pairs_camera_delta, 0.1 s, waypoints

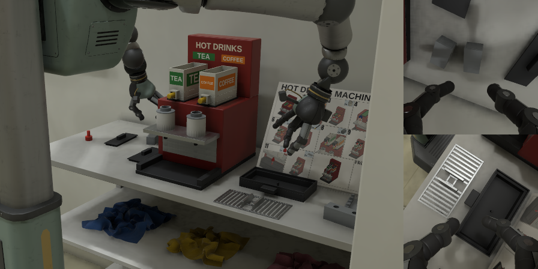R 237 31 1321, -42 85 31, -8 -37 92, 28, tips 0 -24 144, 23 102 129, 0 22 146, -23 103 129. L -189 -68 1766, 18 82 54, -97 4 26, 42, tips 0 31 144, 23 -103 129, 0 -29 146, -23 -98 133. Base. Camera 576, 2 -95 -30

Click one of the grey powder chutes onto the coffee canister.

R: position x=+0 y=+0 z=+0 rotation rx=+0.0 ry=-0.4 rz=-0.1 grip=+1 thumb thumb_x=+0 thumb_y=+0 thumb_z=+0 index index_x=+0 index_y=+0 index_z=+0 middle middle_x=+0 middle_y=+0 middle_z=+0 ring ring_x=+0 ring_y=+0 ring_z=+0 | L: position x=+9 y=+32 z=+15 rotation rx=+0.2 ry=-0.1 rz=-0.6 grip=+1 thumb thumb_x=+0 thumb_y=+0 thumb_z=+0 index index_x=+0 index_y=+0 index_z=-1 middle middle_x=+0 middle_y=+0 middle_z=+0 ring ring_x=+0 ring_y=-5 ring_z=-5 | base forward=+0 left=-1 turn_left=+0.0
